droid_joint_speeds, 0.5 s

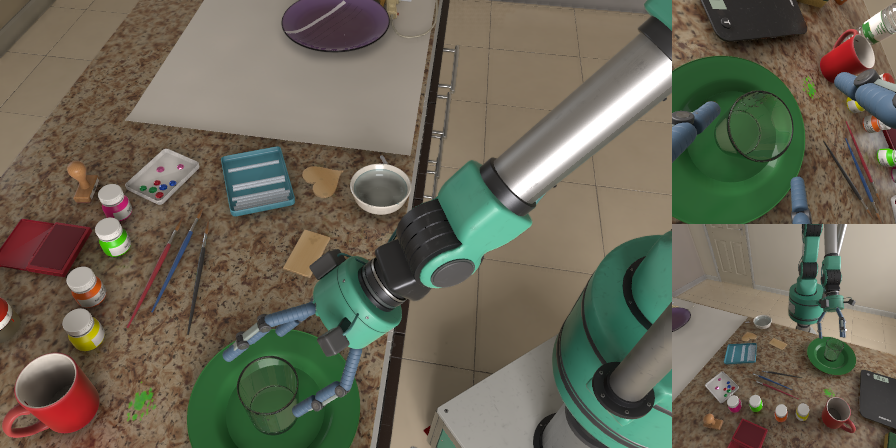R joints -74 -9 34 114 0 -7 90, 222 679 146, 20 71 -67, 18 64 74, 126. Torso joints 152. Camera -124 759 864, 55 -31 -77, -50 -86 -2

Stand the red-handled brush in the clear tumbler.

[0.22, 0.24, -0.16, -0.34, -0.03, 0.53, 0.06, 0.29, -0.010]
